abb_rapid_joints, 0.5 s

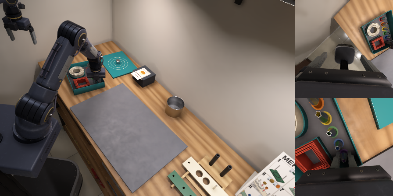R joints 5 45 -14 92 -15 39 -18, 501 -316 879, 1 0 -100, 26 -97 1, 22. L joints -29 30 0 79 -18 81 33, 472 57 1154, 0 0 -100, 0 -100 0, 110. Torso joints 574. Base. Camera -399 -638 1791, 68 -1 -73, 11 -99 12
T_ROB_R: MoveAbsJ [4.8,44.8,-14.2,92.0,-15.2,39.3,-18.2], vmax, fine, tool0;
T_ROB_R: g_MoveTo 22.4;
T_ROB_L: MoveAbsJ [-28.6,30.5,-0.2,78.8,-17.7,81.0,32.7], vmax, fine, tool0;
T_ROB_L: g_MoveTo 110.0;
Set_torso [573.9];
Set_base [0.0,0.0,0.0];

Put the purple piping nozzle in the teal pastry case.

T_ROB_R: MoveAbsJ [4.9,44.8,-14.2,92.1,-15.2,39.3,-18.2], vmax, fine, tool0;
T_ROB_R: g_MoveTo 37.4;
Set_base [0.2,0.1,0.0];
